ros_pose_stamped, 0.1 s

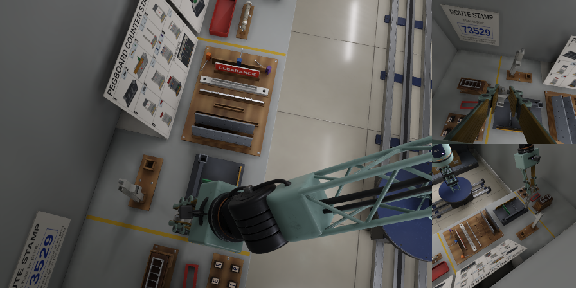R 1062 368 260, 49 0 -87, 0 -100 0, 28. Camera 958 441 1096, 7 -31 -95, -98 -22 0
pose: {position: {x: 1.0625, y: 0.3682, z: 0.2602}, orientation: {x: -0.968, y: -0.002, z: -0.250, w: 0.001}}
gripper: {position: 0.0281}

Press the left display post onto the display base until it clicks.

pose: {position: {x: 1.0626, y: 0.3681, z: 0.2548}, orientation: {x: -0.968, y: -0.002, z: -0.250, w: 0.000}}
gripper: {position: 0.0000}
